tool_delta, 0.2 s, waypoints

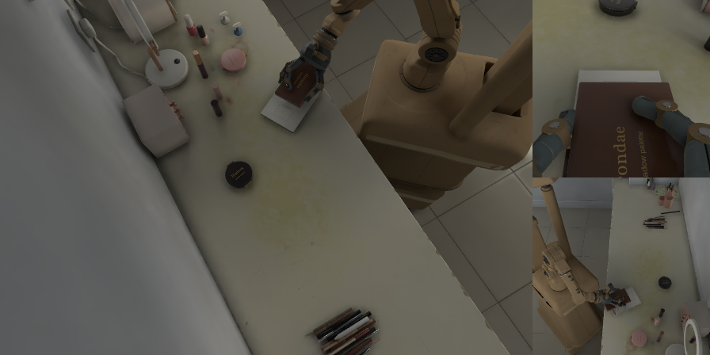R 8 925 517, -53 52 -67, -81 -10 57, 55, tips 0 -39 122, 10 15 121, -10 47 122. Camera 982, -7 95 29, 100 8 0

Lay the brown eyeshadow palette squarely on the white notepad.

R502499512500499500485t500523496i500504502m500470497
